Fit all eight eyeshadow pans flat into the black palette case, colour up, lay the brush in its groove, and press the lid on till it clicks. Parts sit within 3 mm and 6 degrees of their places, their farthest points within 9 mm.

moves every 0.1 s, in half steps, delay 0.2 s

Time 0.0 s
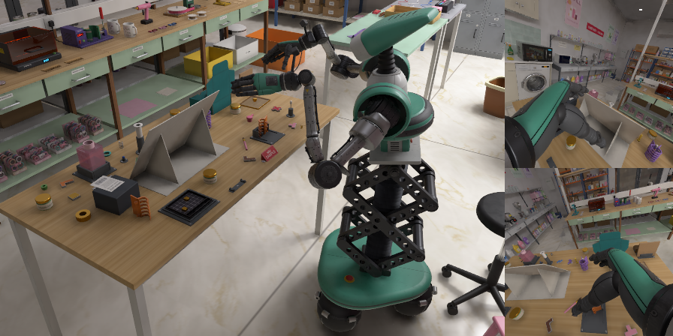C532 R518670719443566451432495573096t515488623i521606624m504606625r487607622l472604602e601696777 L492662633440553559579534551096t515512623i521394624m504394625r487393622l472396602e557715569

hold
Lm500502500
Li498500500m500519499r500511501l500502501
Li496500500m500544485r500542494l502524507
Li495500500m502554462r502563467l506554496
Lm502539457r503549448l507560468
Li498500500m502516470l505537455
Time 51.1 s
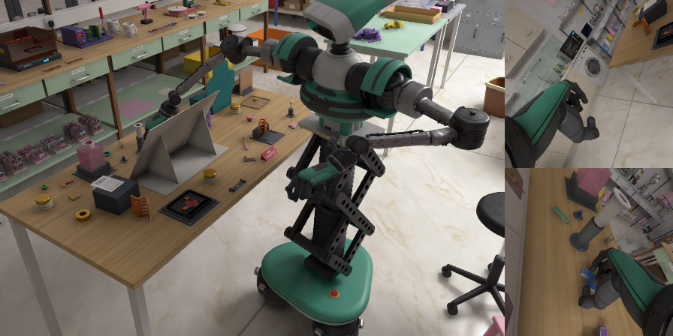C532 R387755695500600501408500461018t517523607i517569608m506543574r490540566l479539559e475658725 L533697506478594474593528523018t517476606i517430608m506456574r490460566l479461560e650655539

Rt500504498i500497498m500500498r500500499l500500499
Rt500507498i501494497m500500497r500500497l501500497
Rt500504499i501496499m500500497
Rt500504499i501495498m500500497r500500497l501500497
Ri501494497m500500497r500500497
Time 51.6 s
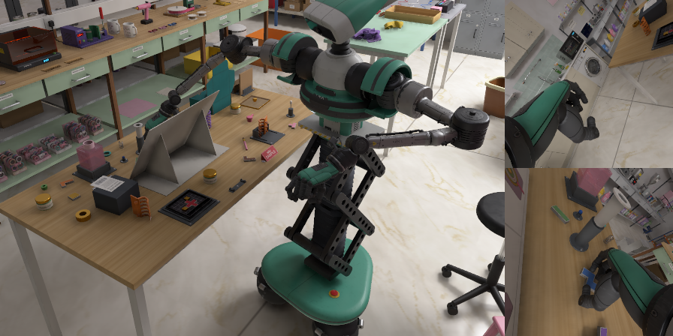C532 R387755695500600501408500461017t517524606i517568607m506543572r490540564l479539558e475658725 L533697506478594474593528523018t517476606i517430608m506456574r490460566l479461560e650655539

Rt500507498i501491497m500500497l500500498
Rt500508497m500500497r500501497l500500498
hold
R500498500m500500497r500501497l500501498
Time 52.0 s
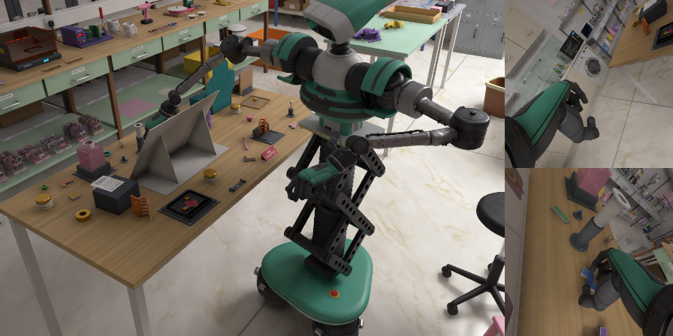C532 R387754695500600501408500461016t517524607i517568608m506543568r490540561l479539555e475658725 L533697506478594474593528523018t517476606i517430608m506456574r490460566l479461560e650655539

R500488500
R498474499
R500450500i502490496m500501498r500501499l500501499
R502428497498500499500
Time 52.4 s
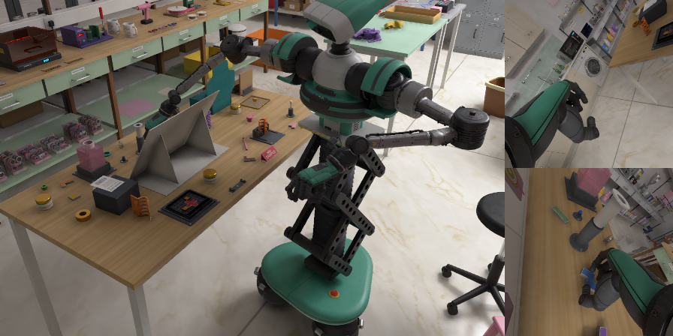C532 R387754695500600501408500461016t517524607i517568608m506543565r490541557l478540553e476658725 L533697506478594474593528523018t517476606i517430608m506456574r490460566l479461560e650655539

R502416497
R505414491500498500500m500501499r499501499l500501499e531492530
R514414476501492503500e536496530
R526414455500488507500e537498531
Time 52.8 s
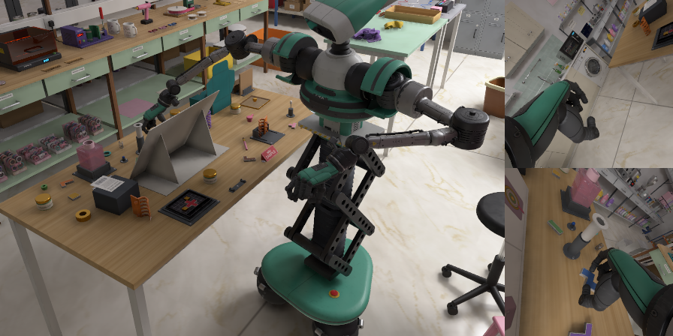C532 R388740695500600500408500461017t517524607i518568608m506544563r490542557l478541552e480655731 L533697506478594474593528523018t517476606i517430608m506456574r490460566l479461560e650655539

R544414433502480513500e540496531
R557414415501474517500e537498529
R565414401500472519500e531500523
R568414396499470518500e524502514
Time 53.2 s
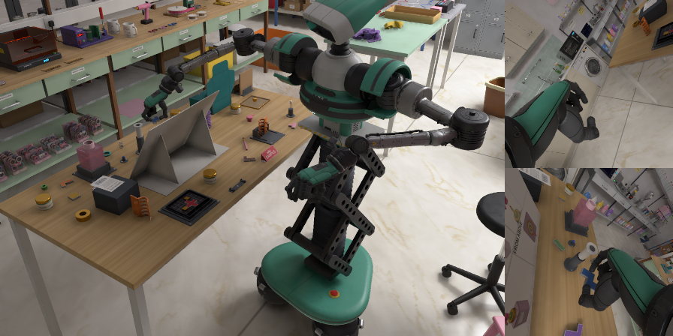C532 R393722686494600501412495453017t517524607i518568608m506545562r489543556l478542551e488654738 L533697506478594474593528523018t517476606i517430608m506456574r490460566l479461560e650655539

R569416395499468518500
R568418396496468519500
R563416405495472516500
R555416419496476514500
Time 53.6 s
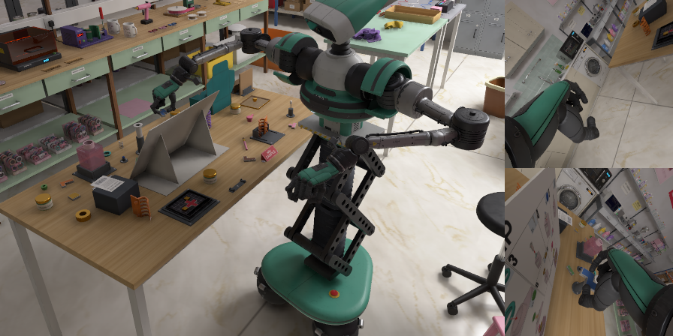C532 R407703665479598499426483435017t517524607i518568608m506545562r489543556l478542551e494654742 L533698506478594474593528523018t517476606i517430608m506456574r490460566l479461560e650656539

R541414438496480511500
R526416460496486507500
R511420481
R502428492e483500490
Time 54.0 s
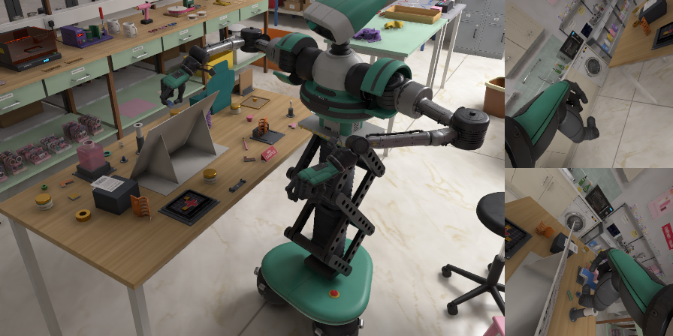C532 R418685648469595492441474424017t517524607i518568608m506545562r489543556l478542551e493653742 L533697506478594474593528523018t517476606i517430608m506456574r490460566l479461560e650655539

R499450497e486504492
R500474500
R499492502
hold
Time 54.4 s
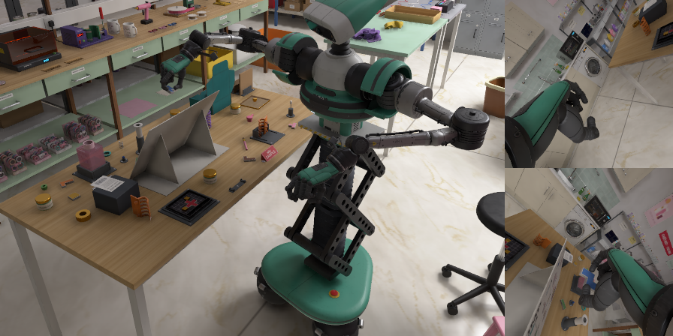C532 R420670645468594490443472423017t517524607i518568608m506545562r489543556l478542551e490653739 L533697506478594474593528523018t517476606i517430608m506456574r490460566l479461560e650655539

hold
hold
B500501497
B502502490
B504505479
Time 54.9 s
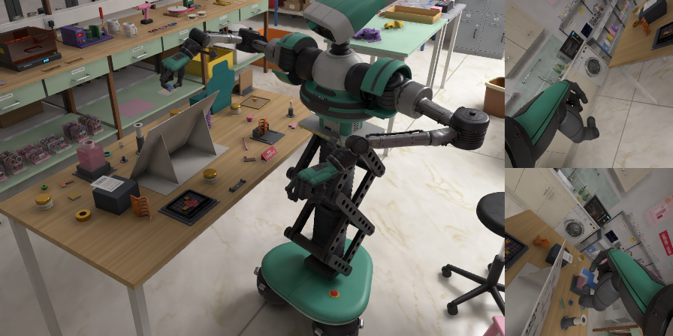C532 R419669645468594490443472423017t517524607i518568608m506545562r489543556l478542551e490653739 L533697506478594474593528523018t517476606i517430608m506456574r490460566l479461560e650655539

B506507467
B507509456
B509511447
B511514439
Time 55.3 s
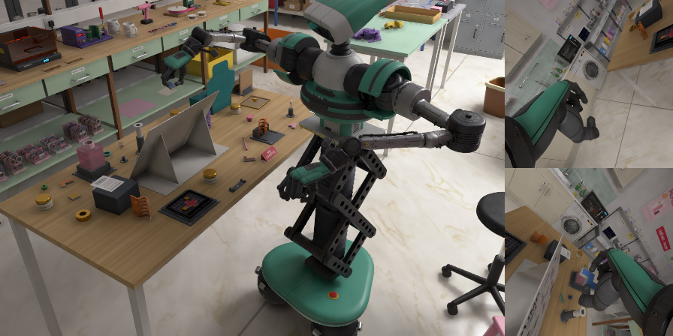C532 R420669652468594492439472426017t517524607i518568608m506545562r489543556l478542551e495653742 L525697507476594475594529518018t517476606i517430608m506456574r490460566l479461560e644655533

B512515432
B513515426
B514516422
B514517420
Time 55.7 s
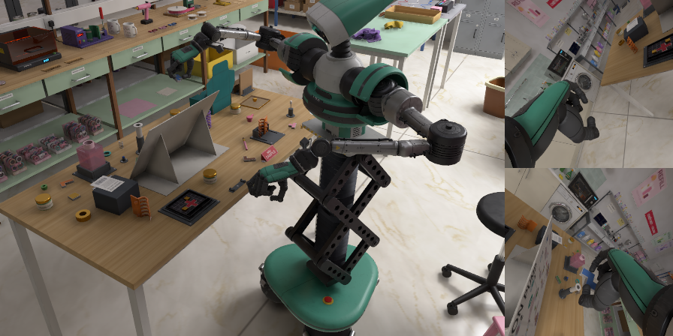C532 R424669672467594497427472438017t517524607i518568608m506545562r489543556l478542551e514653747 L502697511472594479596528501018t517476606i517430608m506456574r490460566l479461560e623655516

B514517420
B514516421
B514516424
B512515429
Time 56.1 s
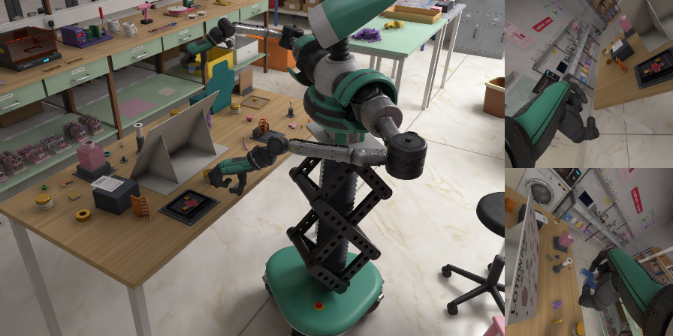C532 R435669698467594505414472457017t517524607i518568608m506545562r489543556l478542551e540653750 L473697523468594486594528479018t517476606i517430608m506456574r490460566l479461560e592655499

B511514435
B510512443
R502498501 B509510452
B506508462
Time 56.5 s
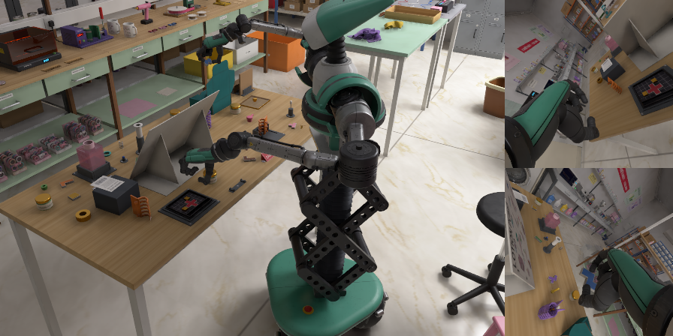C532 R449669718469594512407472476017t517524607i518568608m506545562r489543556l478542551e563653747 L450698539466594493587528460018t517476606i517430608m506456574r490460566l479461560e561655491

B504506472
B502504484
hold
hold
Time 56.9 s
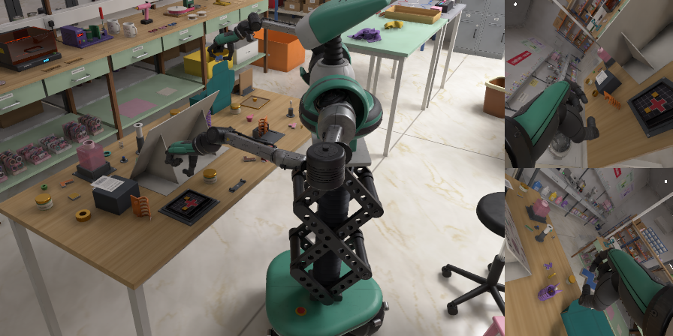C532 R459669728471594516405472487017t517524607i518568608m506545562r489543556l478542551e576653743 L438698550466594497582528450018t517476606i517430608m506456574r490460566l479461560e543655489

hold
hold
hold
hold
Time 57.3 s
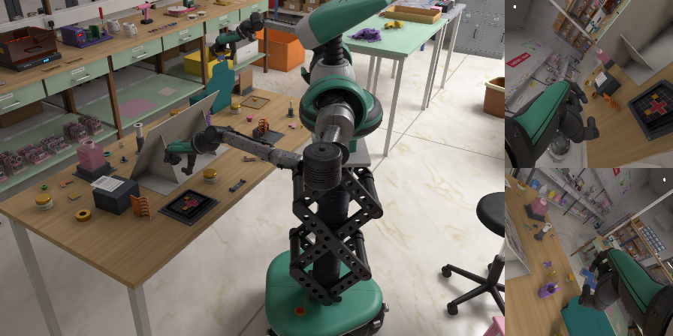C532 R460669729471594516405472488017t517524607i518568608m506545562r489543556l478542551e577653743 L438697551466594498581528449018t517476606i517430608m506456574r490460566l479461560e542655489

hold
hold
R500496493 L501496494500498500500
R497492482498496499500 L500492484500496500500
R492492458499492497500 L501496459500492500500
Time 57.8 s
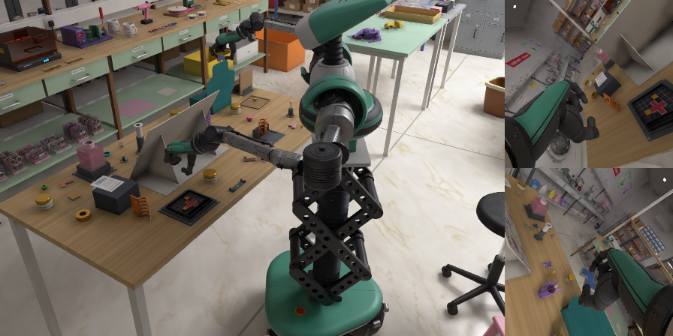C532 R460669729471594516405472488017t517524607i518568608m506545562r489543556l478542551e577653743 L438697551466594498581528449018t517476606i517430608m506456574r490460566l479461560e542655489

R488496435498488496500 L502508434500486500500
R483498406499484495500 L502528406500480500500
R478500387497480494500 L502546390500476500500
R476500379497478494500 L502566394500476500500
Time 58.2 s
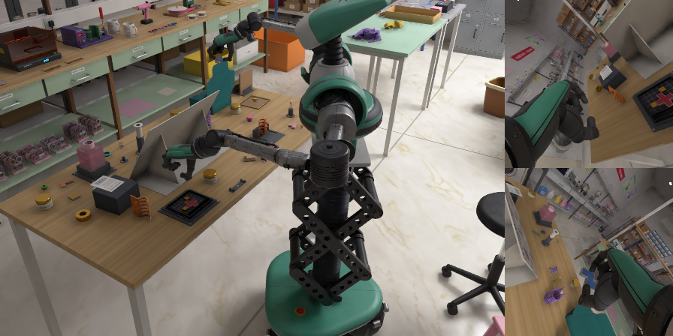C532 R458668718472595513405474482017t517524607i518568608m506545562r489543556l478542551e573652743 L438698540466594495585529455018t517476606i517430608m506456574r490460566l479461560e546654488

R476498376498478492500 L503578413500480500500
R476498376498478492500 L503578439499486502500
R476500379496480491500e411482482 L503568464499492502500
R476500379497480494500e410478475 L501550487498496499500
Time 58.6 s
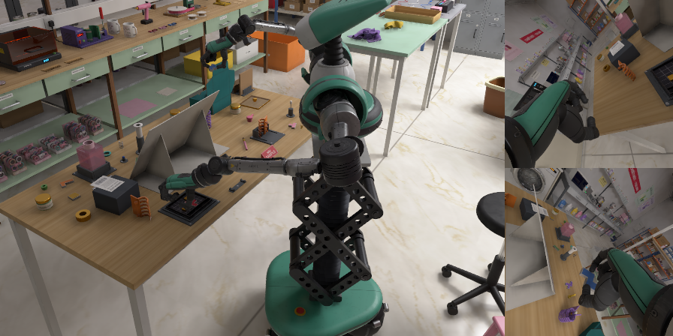C532 R454668692476597508408479468017t517524607i518568608m506545562r489543556l478542551e558649744 L439712520467594490591529469018t517476606i517430608m506456574r490460566l479461560e552651487

R476498379497478494500e407478468 L499530497
R477500377498478492500e405480460 L500514500
R477500377500478493500e407480452
R477498377500478493500e409478442 L500498500
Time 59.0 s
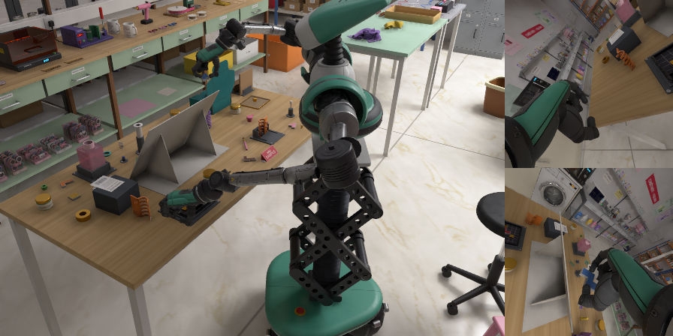C532 R449668666481598502413484454017t517524607i518568608m506545562r489543556l478542551e538645739 L439722516468594489592528472018t517476606i517430608m506456574r490460566l479461560e551653487

R477498377500478493500e411482434
R476498376499478495500e416486425
R476500376499478495500e424488420
R476512379500480493500e428494413
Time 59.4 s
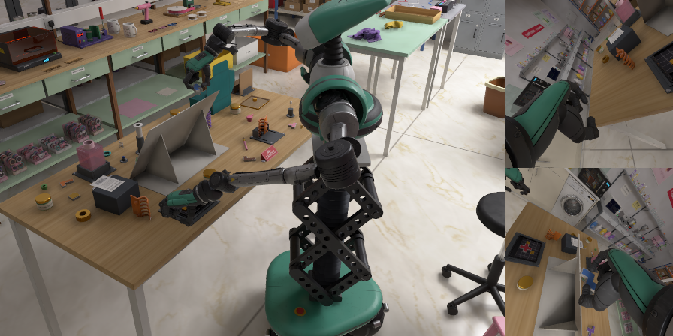C532 R444668639487599500421490440017t517524607i518568608m506545562r489543556l478542551e517641726 L439722516467594488592528472018t517476606i517430608m506456574r490460566l479461560e551653487

R477524377500480493500t501507498e436502408
R476546376500478493500e441512403
R474566378500478493500
R475580381501480494500
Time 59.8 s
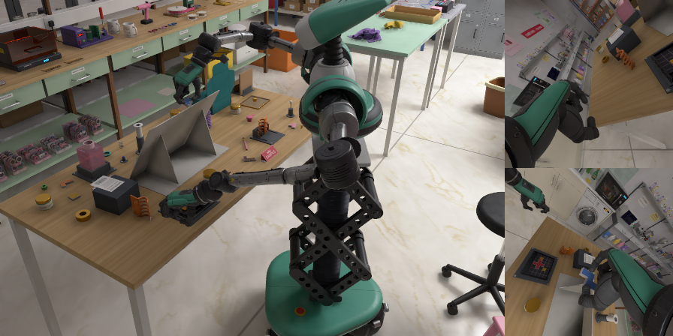C532 R440672613493600499430494429017t517524607i518567608m506545562r489543556l478542551e502639707 L439722516467594489592528472018t517476606i517430608m506456574r490460566l479461560e551653487

R478586385500480496500
R482590401500482496500
R485590424501486498500
R490590454500492500500e495540446
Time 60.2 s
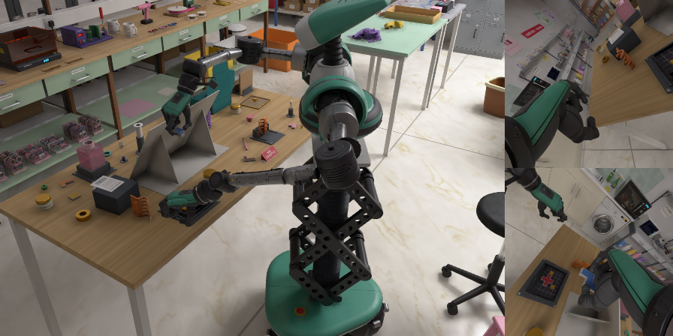C532 R435689588499600500442499418017t518524608i518567608m506545562r489543556l478542551e492646684 L439722516467594489592528472018t517476606i517430608m506456574r490460566l479461560e551653487

R493590480e499538474
R497590498e501540491
R501590503
R498588503
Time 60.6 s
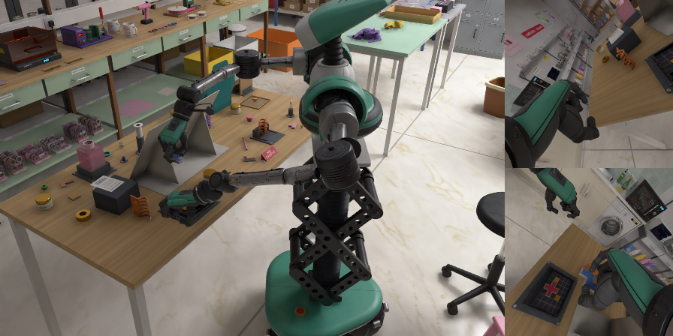C532 R434708578500600500446500416017t518524608i518567608m506545562r489543556l478542551e491655671 L439722516467594489592528472018t517476606i517430608m506456574r490460566l479461560e551653487

R499588502500500500500
R502588501
R502586501
R501580503t500508496e509534485
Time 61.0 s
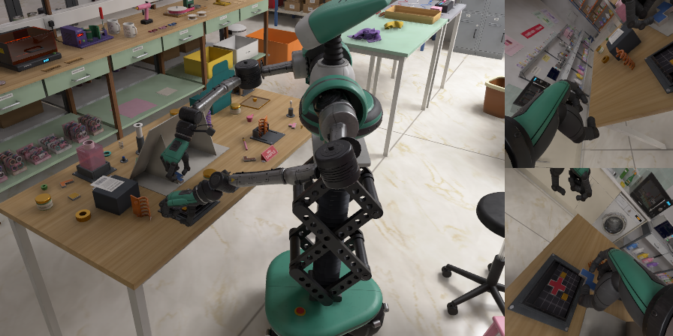C532 R433727579500600500446500416017t518524608i518567608m506545562r489543556l478542551e492665669 L439722516467594489592528472018t517476606i517430608m506456574r490460566l479461560e551653487

R499568502
R500548500
R500530500
R500514500
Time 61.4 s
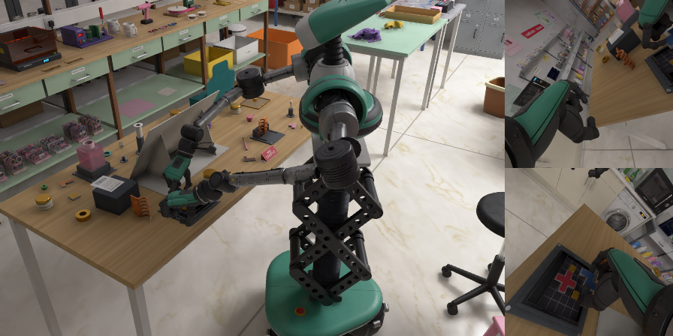C532 R433743579500600500446500416017t518524607i518567608m506545562r489543556l478542551e494673665 L439722516467594489592528472018t517476606i517430608m506456574r490460566l479461560e551653487

hold
hold
R500500500
hold
hold
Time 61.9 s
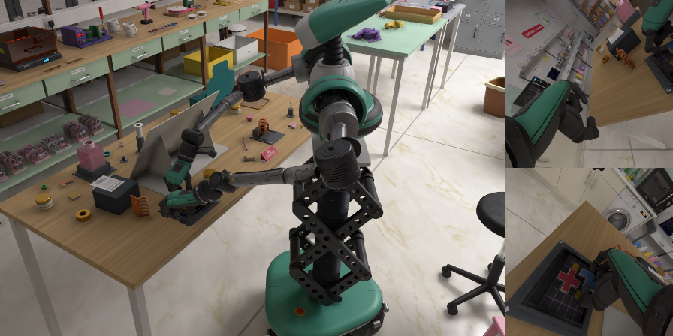C532 R433746579500600500446500416017t518524607i518567608m506545562r489543556l478542551e495675664 L439722516467594489592528472018t517476606i517430608m506456574r490460566l479461560e551653487

hold
R502504501499498497500
R502508504496496495500
R502510504
R500510504499498497500
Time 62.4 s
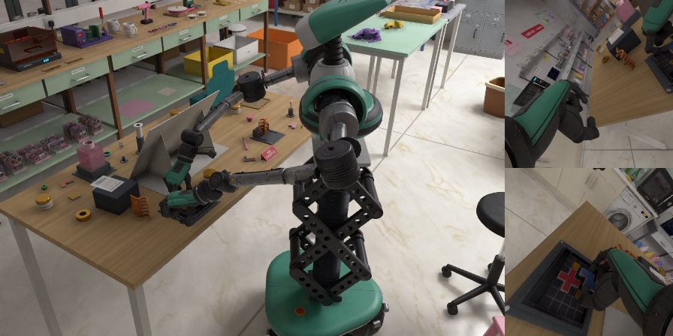C532 R434746579502600499447500415017t518524607i518567608m506545562r489543556l478542551e495675664 L439722516467594489592528472018t517476606i517430608m506456574r490460566l479461560e551653487

R500512500
R500512500
R500510500
R499510502
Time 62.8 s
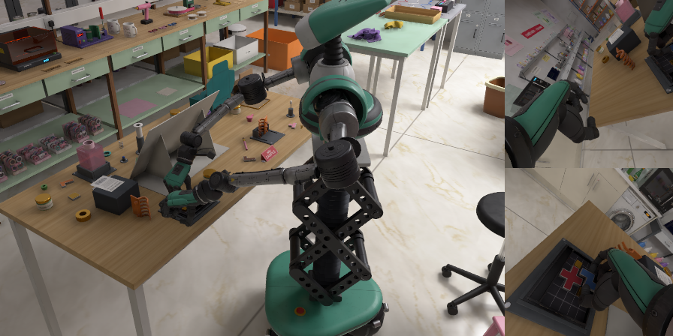C532 R434749579503600499448500414017t518524607i518567608m506545562r489543556l478542551e496678663 L439722516467594489592528472018t517476606i517430608m506456574r490460566l479461560e551653487

R500510500
R500508500
R500500500
Rt498508497
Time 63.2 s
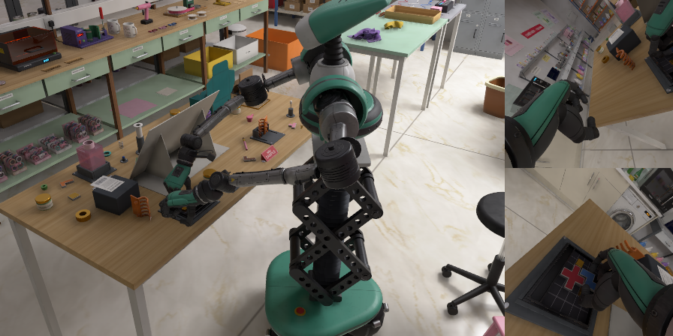C532 R433751579503600498448500414017t518524607i518567608m506545562r489543556l478542551e496679662 L439722516467594489592528472018t517476606i517430608m506456574r490460566l479461560e551653487

hold
hold
hold
hold
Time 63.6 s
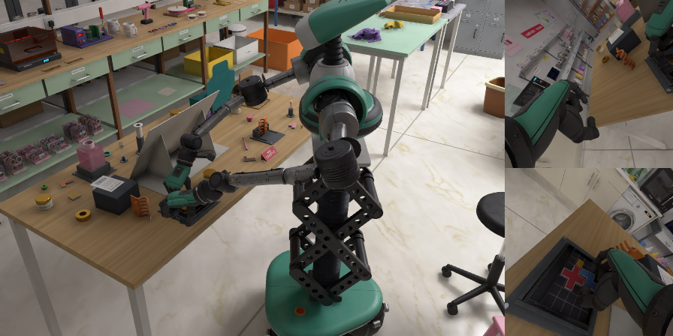C532 R433751579503600499448500414017t518524607i518567608m506545562r489543556l478542551e496679662 L439722516467594489592528472018t517476606i517430608m506456574r490460566l479461560e551653487

R502500501t500506498i501494498
Rt500502499i500498499
Rt500499500i500501500
R500498500t500498500
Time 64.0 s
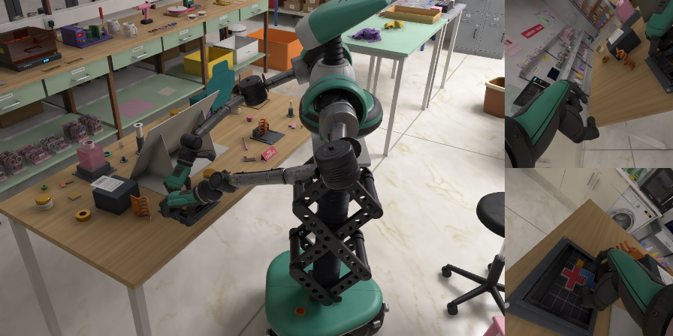C532 R434751579503600499448500414017t517524607i518567608m506545562r489543556l478542551e496679662 L439722516467594489592528472018t517476606i517430608m506456574r490460566l479461560e551653487

R500498500t500497500i500502500
Rt499495500i499506500m500499504r500499504l501498502
Rt499497499m500498507l500499502
Rt499499499m500499508r501497504l500499504
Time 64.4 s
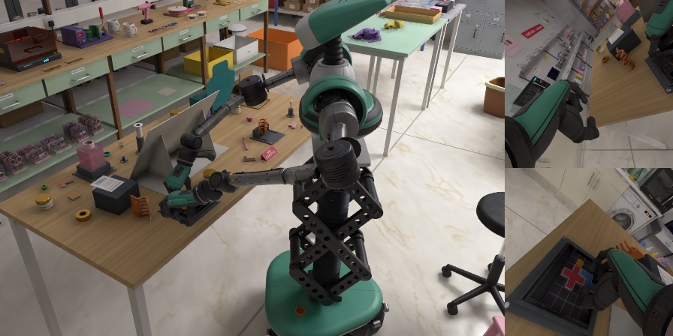C532 R434750579503600499448500414021t517521607i518569608m506545562r489543556l478542551e496679662 L439722516467594489592528472018t517476606i517430608m506456574r490460566l479461560e551653487

Rm500500506r500499505l500499503
Rm500500505r500499505l501498504
R500496500r500500504l501499503
R500488500l501499503
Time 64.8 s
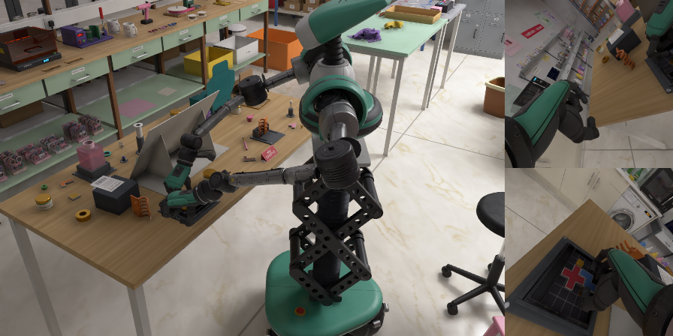C532 R434750579503600499448500414024t516519606i517574608m506544572r490540562l478540555e496679662 L439722516467594489592528472018t517476606i517430608m506456574r490460566l479461560e551653487

R500480500r500500501
R499474502r500500501l500500502
R499474502
R500482500
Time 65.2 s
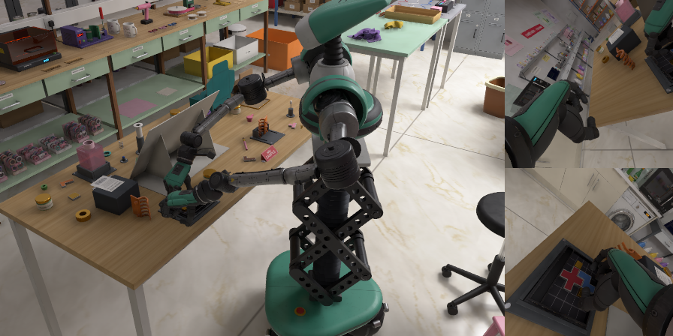C532 R434748579503600499448500414024t516520606i517574608m506543574r490540565l479539559e496678663 L439722516467594489592528472018t517476606i517430608m506456574r490460566l479461560e551653487

hold
R500496500
hold
hold
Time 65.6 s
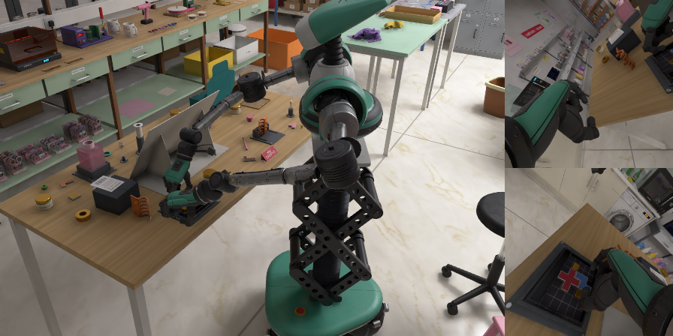C532 R434745579503600499448500414024t516520606i517574608m506543574r490540566l478539560e495676664 L439722516467594489592528472018t517476606i517430608m506456574r490460566l479461560e551653487

hold
R500488500 L500496507500502500500t499506500i499494500
R500474500 L500492519501504498500t499508501i499492500
R500450500 L500492544501510498500
R501430503 L499496569500516496500
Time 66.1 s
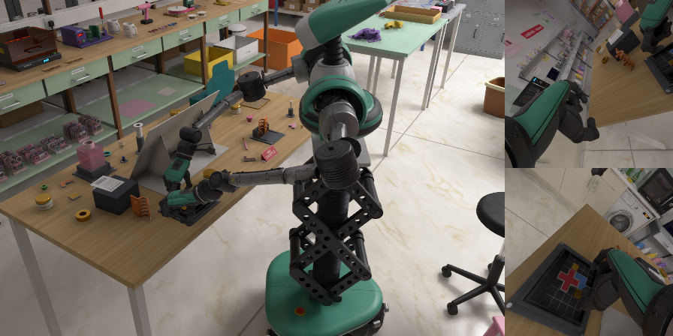C532 R433743579503600499448500414024t516520606i517574608m506543574r490540566l478539560e495676665 L439722517467594489591528471023t516480606i516426608m506456574r490460566l479461560e551653487

R503418506e488456528 L501500593501520494500
R509416512498502499500e489452535 L503498613502526492500
R519416530499506502500 L507498622501528491500
R532414552498508503500 L512498625501528491500
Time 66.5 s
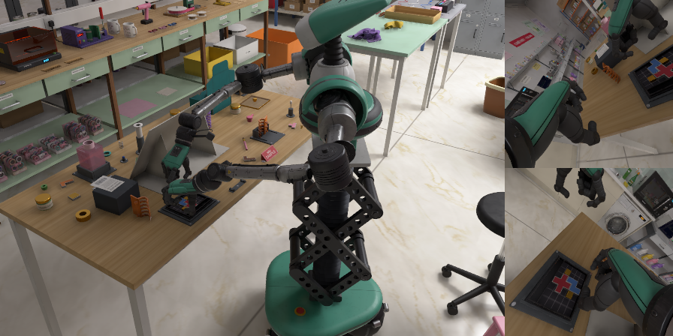C532 R434728580503600498448500415024t516520606i517574608m506543574r490540566l478539560e493669669 L439721534470595494588525460030t516484607i516422608m506456574r490460566l479461560e547656488

R547416577499512506500 L516498626502528492500
R555414595498516508500 L519498625501528494500
R555414607498518508500e541452627 L524498624500528493500
R550414611498516508500e554454618 L527498623498528492500e437524532
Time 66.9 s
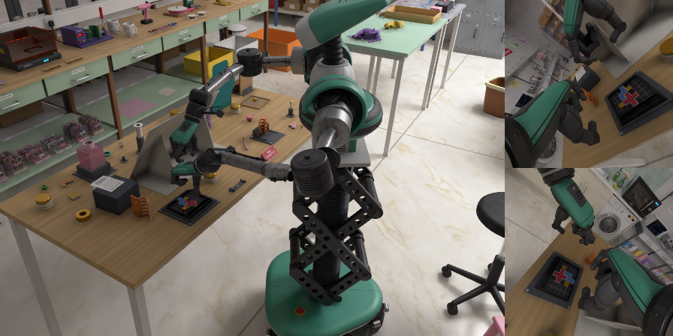C532 R441710592498600497442496419024t516520606i517574608m506543574r490540566l478539560e493659686 L441721560475597500579520443030t516484607i516422608m506456574r490460566l479461560e536662491

R545416613499516509500e563462609 L533500622499530490500
R538416616499518509500e572466598 L534498620500530493500
R530416618499518509500e581472592 L539500618500528493500
R525414619499518509500e587476581 L543498616498528492500
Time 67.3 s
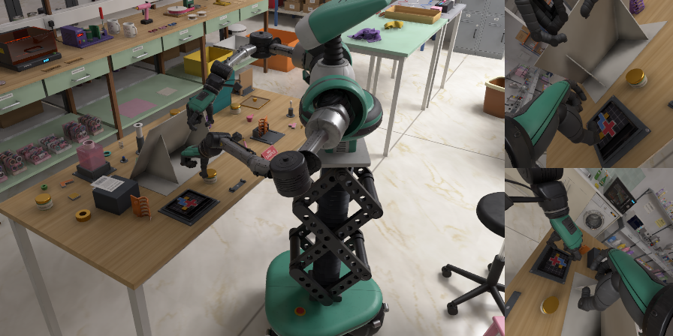C532 R451692616490599495433489427024t516520606i517574608m506543574r490540566l478539560e503650712 L448721587482598504566515427030t516484607i516422608m506456574r490460566l479461560e523667498

R519420621500518507500e590480572 L548500615498528492500
R510424620501516510500 L551496614498528492500
R502446622501516510500 L557500612497528494500
R495468622502518508500 L559500612497528494500
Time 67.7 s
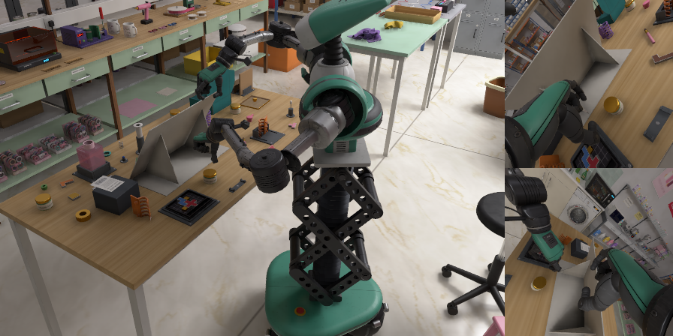C532 R456675641482598496424483437024t516520606i517574608m506543574r490540566l478539560e522644730 L457721612488599505550510414030t516484607i516422608m506456574r490460566l479461560e510672509

R489486621502518508500 L563504609497528494500
R484496618501518510500 L565512606495528492500e456512586
R477500614503518511500 L569532603495528492500e465516591
R474502608504516509500 L571550600496528495500
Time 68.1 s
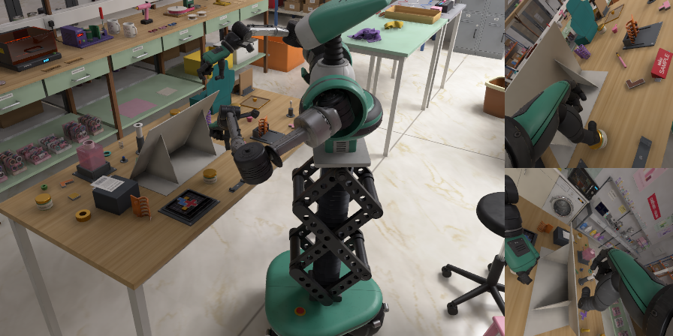C532 R454668667474597500418478447024t516520606i517574608m506543574r490540566l478539560e540646740 L470722635495600504532505405030t516484607i516422608m506456574r490460566l479461560e499677526

R476502588502514508500 L567570586496524495500
R479502567501510505500 L557582569498520496500
R487504539502506504500 L538580546499514497500
R493506517 L521568524
